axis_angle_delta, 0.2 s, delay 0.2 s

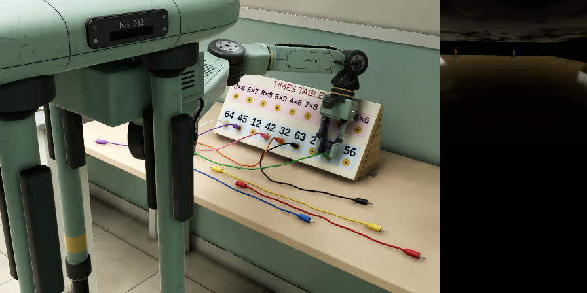R 783 -72 78, -33 0 -94, 1 -100 0, 26. Base. Camera -395 -631 636, 72 57 -40, 63 -77 3

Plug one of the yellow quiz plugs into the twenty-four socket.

position: -2.4 3.1 4.0; rotation: 0.05 -0.33 0.94 16.1
base: 0.0 0.0 0.0
